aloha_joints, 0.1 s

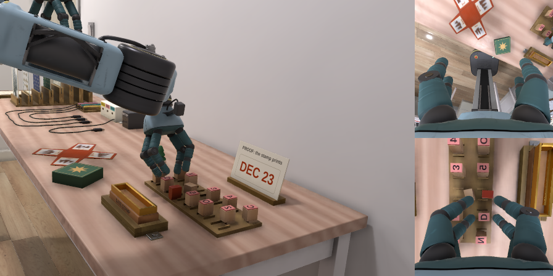R joints 65 43 -72 86 -120 112 60, 487 -318 65, -17 -41 -90, -93 38 0, 32, tips 19 -24 131, 19 24 131, -19 24 131, -19 -24 131. L joints 118 15 -92 81 -64 99 -22, 451 11 328, 0 0 -100, 0 -100 0, 112, tips 19 66 131, 19 -66 131, -19 -66 131, -19 66 131. Torso joints 673. Camera -208 -823 348, 83 50 -24, 53 -85 6
[2.058, 0.254, -1.602, 1.406, -1.119, 1.735, -0.388, 1.00, 0.019, 0.066, 0.131, 0.019, -0.066, 0.131, -0.019, -0.066, 0.131, -0.019, 0.066, 0.131, 1.143, 0.755, -1.264, 1.507, -2.099, 1.953, 1.053, 0.29, 0.019, -0.024, 0.131, 0.019, 0.024, 0.131, -0.019, 0.024, 0.131, -0.019, -0.024, 0.131, 0.673]

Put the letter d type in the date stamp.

[2.058, 0.253, -1.602, 1.405, -1.119, 1.735, -0.389, 1.00, 0.019, 0.066, 0.131, 0.019, -0.066, 0.131, -0.019, -0.066, 0.131, -0.019, 0.066, 0.131, 1.136, 0.753, -1.272, 1.503, -2.102, 1.940, 1.056, 0.29, 0.019, -0.023, 0.131, 0.019, 0.024, 0.131, -0.019, 0.024, 0.131, -0.019, -0.024, 0.131, 0.673]
